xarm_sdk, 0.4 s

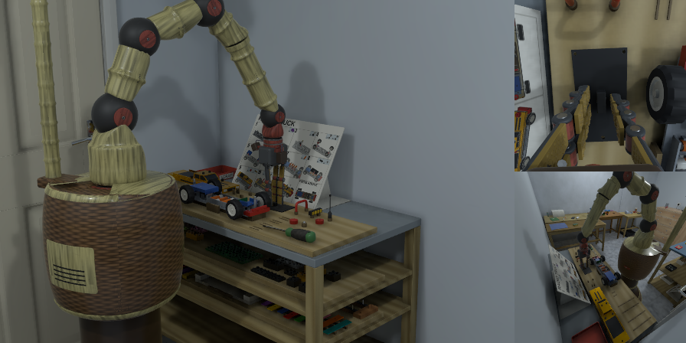R 504 -257 45, -1 0 -100, -97 25 1, 26. Camera -1469 -1260 697, 85 46 -25, 47 -88 -1
arm.set_servo_cartesian([504.3, -257.2, 45.1, 179.6, -0.3, -104.3])
arm.set_gripper_position(170)

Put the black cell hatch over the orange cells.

arm.set_servo_cartesian([502.9, -256.8, 40.6, 179.7, -0.3, -104.3])
arm.set_gripper_position(3)
